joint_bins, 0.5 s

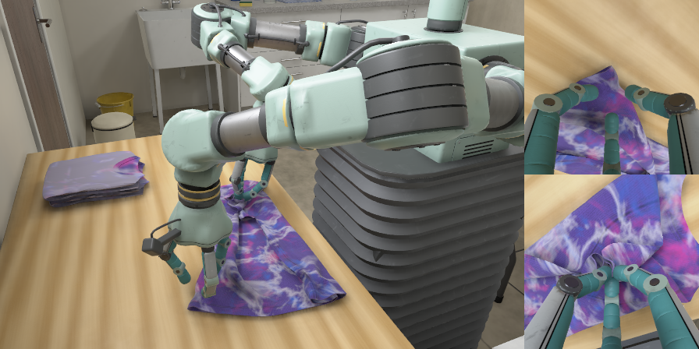R joints 101 27 -107 135 -139 97 51, 403 -92 42, 31 0 -95, -82 -50 -27, 1, tips 0 -7 148, 8 5 148, -7 4 148. L joints 109 23 -123 91 -95 75 11, 548 133 43, 5 0 -100, 88 -47 5, 36, tips 0 26 146, 22 -13 147, -22 -13 147. Torso joints 264. Base. Camera 637 631 509, -32 -81 -49, -93 36 0

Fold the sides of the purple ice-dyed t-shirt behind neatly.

128 128 128 128 128 128 128 49 128 128 128 128 128 128 128 128 128 118 121 128 109 135 132 104 64 128 128 128 128 128 128 128 128 128 128 128 128 128
